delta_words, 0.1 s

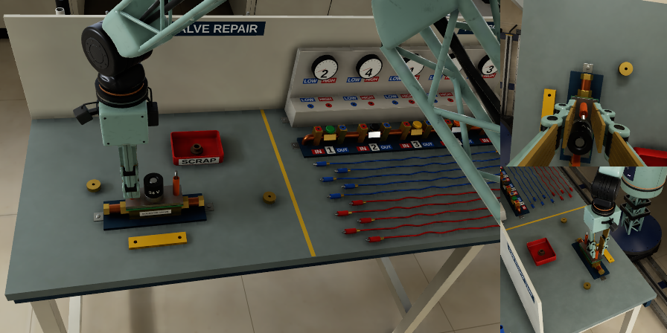R -166 767 677, 0 100 0, -21 0 98, 29. Camera 876, 8 71 70, 99 -12 0

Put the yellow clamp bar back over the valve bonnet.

R right 0 tipaway 0 open 1
